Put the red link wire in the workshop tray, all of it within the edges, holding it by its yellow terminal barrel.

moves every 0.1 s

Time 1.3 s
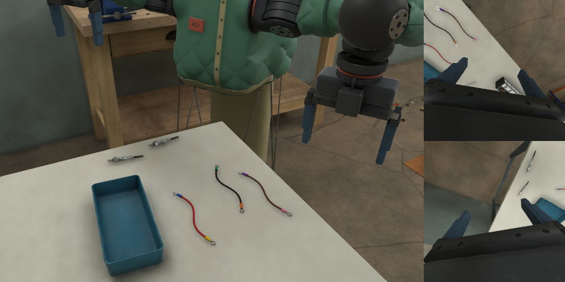C534 R422571469500600500587500451110e335537558 L553588383500600500587500451110e651551461

R500499502 L500498502500500500460
L494501501500496500460
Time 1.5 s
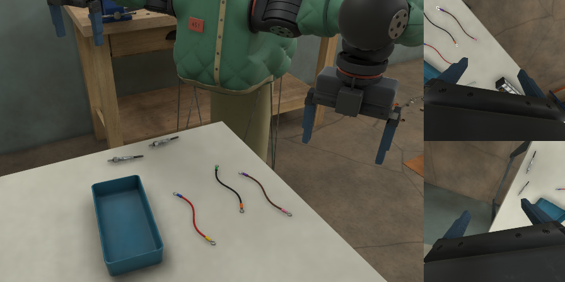C534 R422571469500600500587500451110e335537558 L553588383500600500588500452098e651551461

L485505500500491500460
R499499501 L474510499500485500460
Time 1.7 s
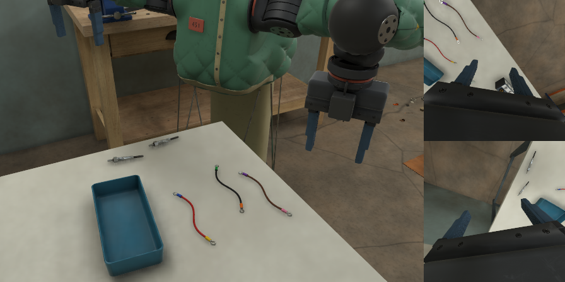C534 R422571469500600500587500451110e335537558 L549590382500600500591500459070e649551460

L466513498500479500460
L460517498500474500500e469486478
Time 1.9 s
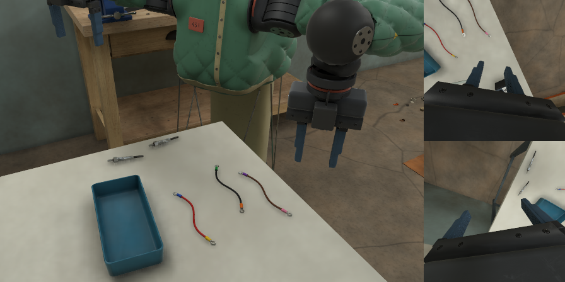C534 R422571469500600500587500451110e335537558 L541594381500600501597500476034e644549456

L459517498499474500500e467486478
R500498502 L458519498499473500500e465488477
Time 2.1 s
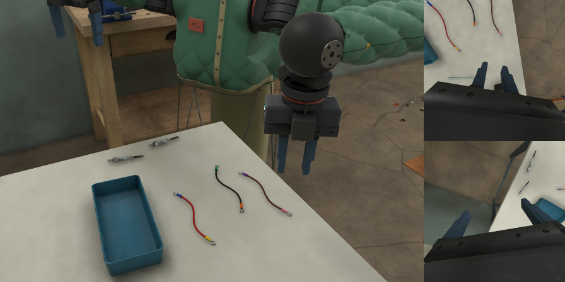C534 R422571469500600500587500451110e335537558 L531599380501600500600499497030e638545452

L459520498500473500500e465491478
L460520498500473501500e463493478
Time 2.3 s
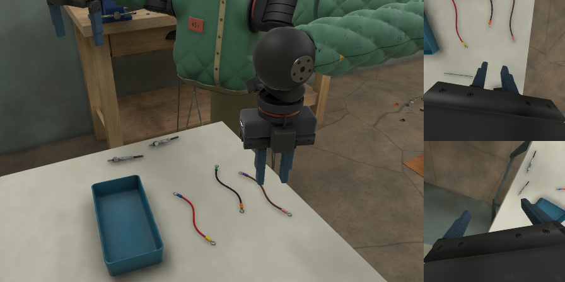C534 R422571469500600500587500451110e335536558 L522604380501600501598499517030e632543448

L459521498499473501500e461494478
L461521498499473500500e461495479
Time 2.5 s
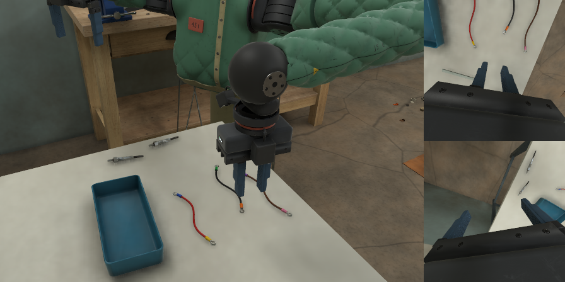C534 R422571469500600500587500451110e335536558 L514609379500600500593500537030e625541444

L461523498499473500500e460498479
L465525499500475501500e463500482
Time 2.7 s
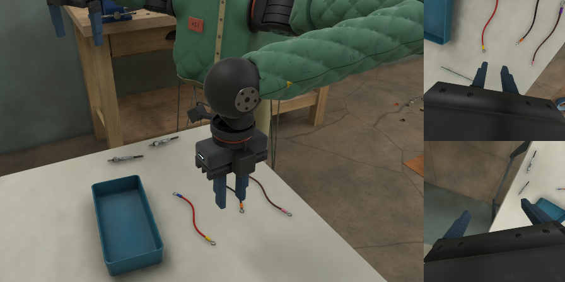C534 R422571469500600500587500451110e335536558 L505614378501600500584499555030e617541440

L468526499500476501500
L478523499499480500500
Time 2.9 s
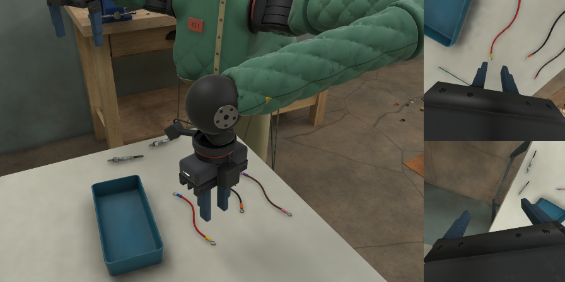C534 R422571469500600500587500451110e335536558 L500619377500600501575499566030e610540437

L488517500499486500500
L496510501500492501500
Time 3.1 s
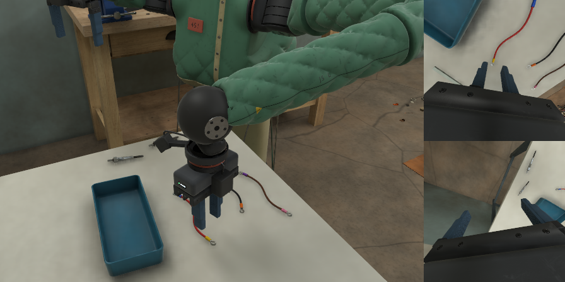C534 R422571469500600500587500451110e335536558 L497624377500600500566499575030e607541435

hold
hold
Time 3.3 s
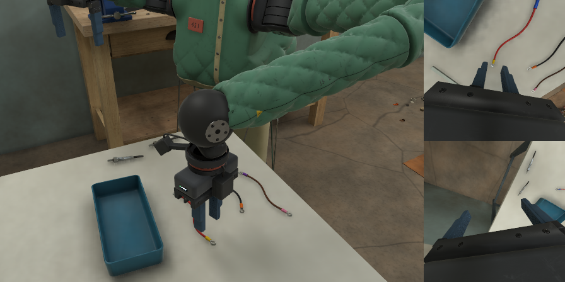C534 R422571469500600500587500451110e335536558 L497625377500600500565500576030e607542435

hold
L499498501
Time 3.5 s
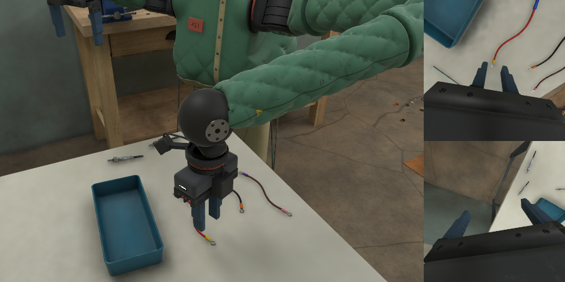C534 R422571469500600500587500451110e335536558 L497625377500600500565500576030e607542435

hold
hold
L500497502
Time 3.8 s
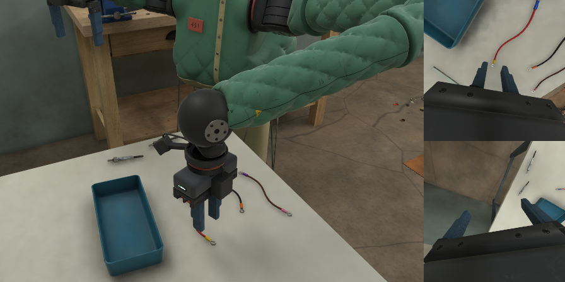C534 R422571469500600500587500451110e335536558 L497625377500600500565500576030e607542435

L500496503
hold
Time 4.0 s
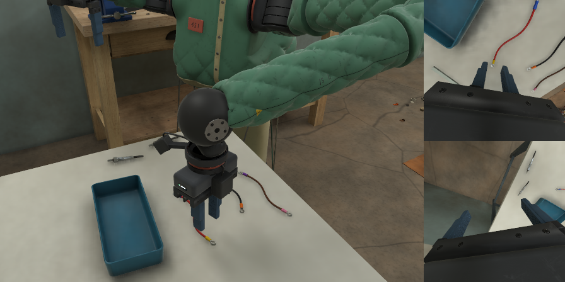C534 R422571469500600500587500451110e335536558 L497624377500600500565500576030e607542435

hold
L500500501
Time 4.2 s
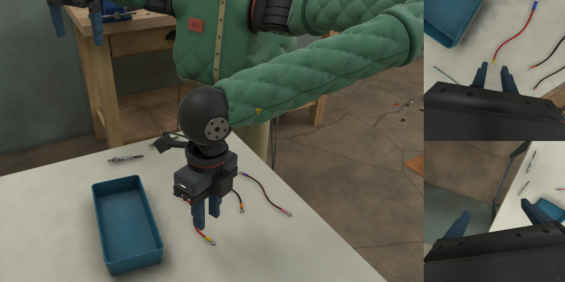C534 R422571469500600500587500451110e335536558 L497624377500600500565500576030e607542435

L500510500499501499500
L500520500499502499500
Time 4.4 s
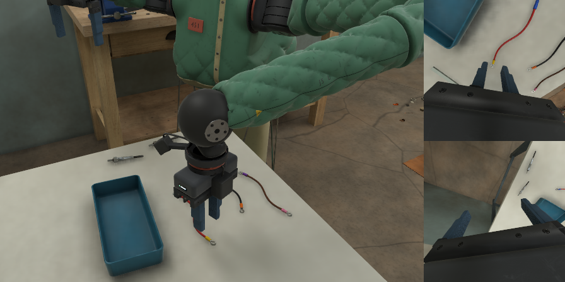C534 R422571469500600500587500451110e335536558 L497626377500600500566500575030e607542435

L500522500e489510493
L500518500500501500500e490508494
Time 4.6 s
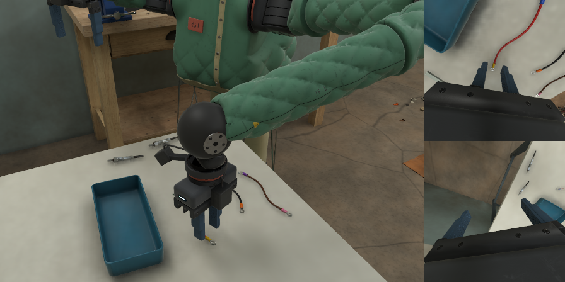C534 R422571469500600500587500451110e335536558 L497632377501600500567500574030e606544434

L500512501e491507495
L500508502e493506496
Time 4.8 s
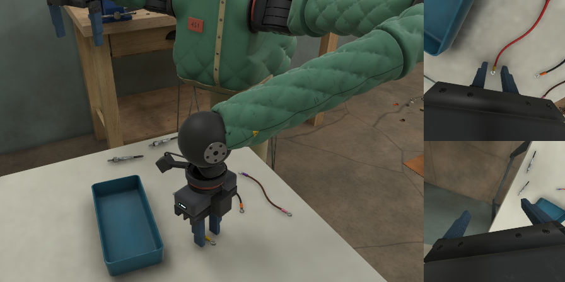C534 R422571469500600500587500451110e335536558 L497634377501600500567500574030e606545434

hold
L500500501
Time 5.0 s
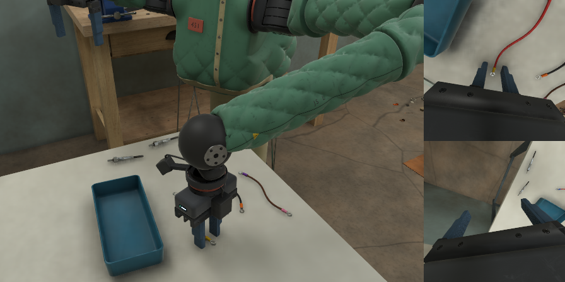C534 R422571469500600500587500451110e335536558 L497636377500600500567500574030e606545433

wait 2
L500500501500500500470
hold
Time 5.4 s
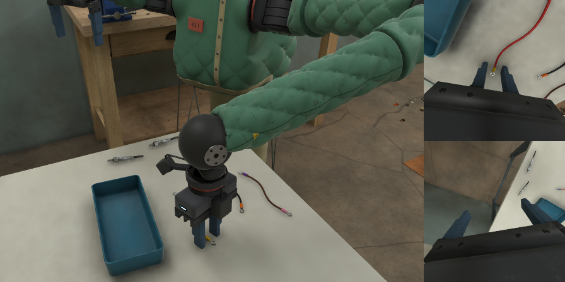C534 R422571469500600500587500451110e335536558 L497636377500600500567500574030e606546433

hold
hold
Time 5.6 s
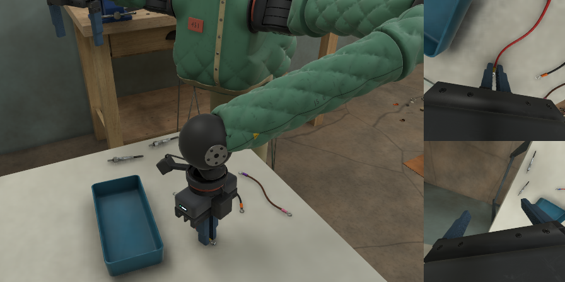C534 R422571469500600500587500451110e335536558 L497636377500600500567500574006e606546433

hold
hold
L500494501
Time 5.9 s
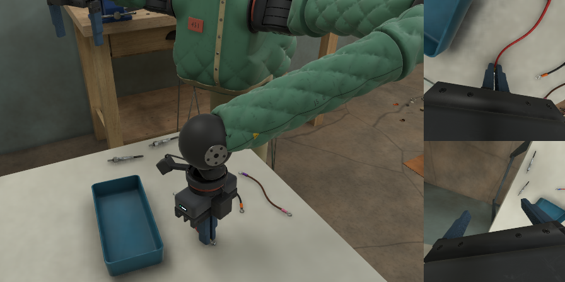C534 R422571469500600500587500451110e335536558 L497636377500600500567500574005e606546433

L500484501
L498470501
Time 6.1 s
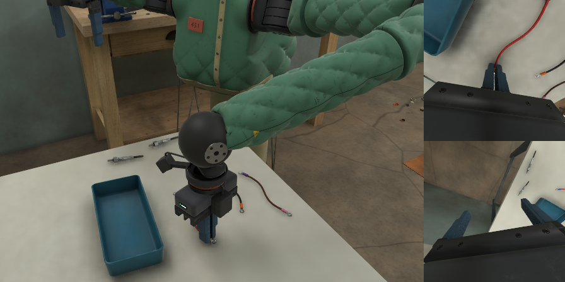C534 R422571469500600500587500451110e335536558 L497633376500600500567500574005e606545434

L495457501e492488500
L490451500500502500500e487483500
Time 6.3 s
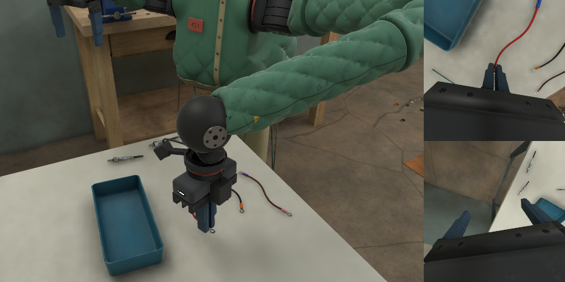C534 R422571469500600500587500451110e335536558 L496625376500600500567500574005e606542435

L484452498500504500500e481483498
L477455496500505500500e473485495
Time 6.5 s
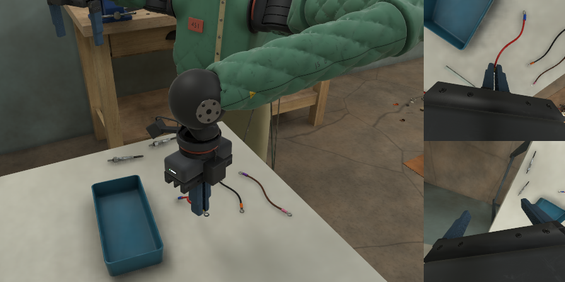C534 R422571469500600500587500451110e335536558 L493614376500600500569500572005e604538435

L471458493500506500500e466486493
L467463493500507500500e460487492
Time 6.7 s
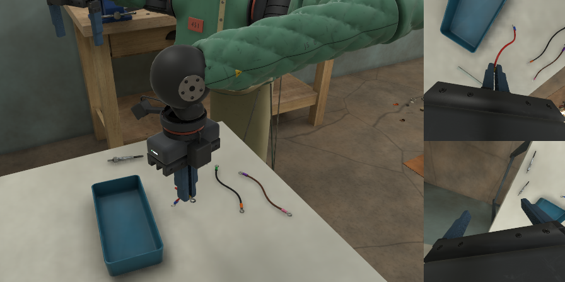C534 R422571469500600500587500451110e335536558 L487605374500600500573500569005e598534434

L462467492500507500500
L459476492500506500500
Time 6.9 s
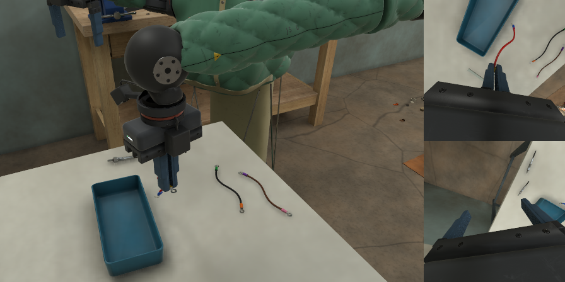C534 R422571469500600500587500451110e335536558 L479598372500600500576500565005e590531433

L458488492500506500500
L465498493499505500500
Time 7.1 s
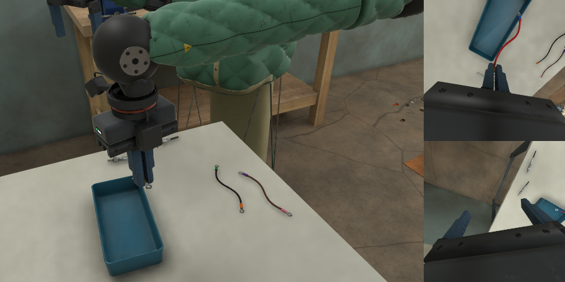C534 R422571469500600500587500451110e335536558 L472596370500600501578499562005e581530431

L477505496499503500500
L489507498499502500500
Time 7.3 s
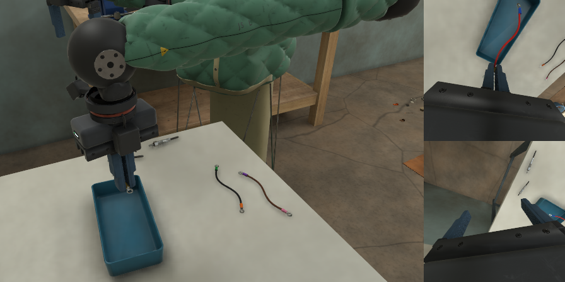C534 R422571469500600500587500451110e335536558 L464597368501600500580499559005e576531430

L496502500
hold
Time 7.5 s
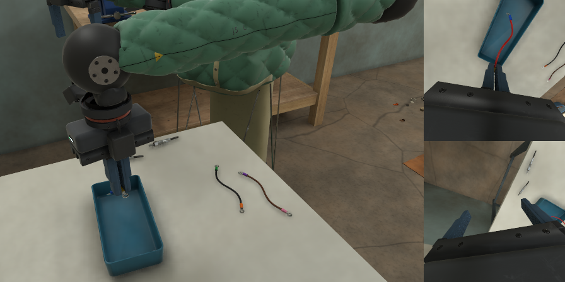C534 R422571469500600500587500451110e335536558 L463598368500600500581500559005e575531429

hold
hold
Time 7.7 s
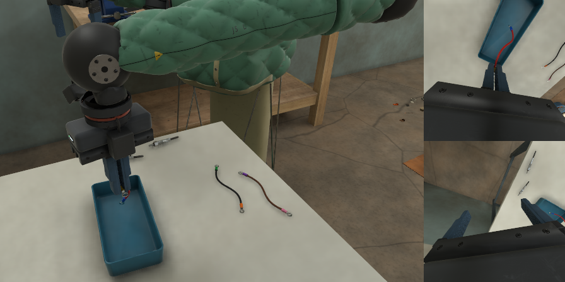C534 R422571469500600500587500451110e335536558 L463598368500600500581500559005e574531429

hold
hold
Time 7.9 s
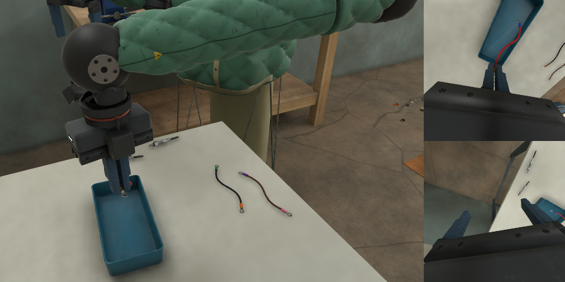C534 R422571469500600500587500451110e335536558 L463598368500600500581500559005e574531429

hold
L502498501
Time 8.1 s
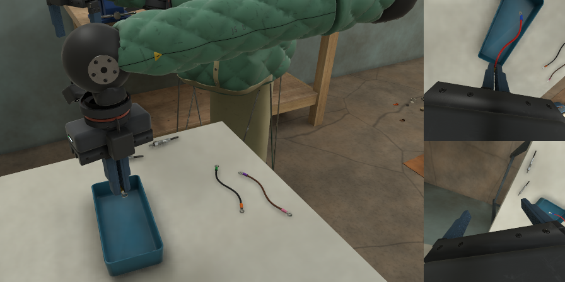C534 R422571469500600500587500451110e335536558 L463598368500600500581500559005e574531429

Le492503498
hold
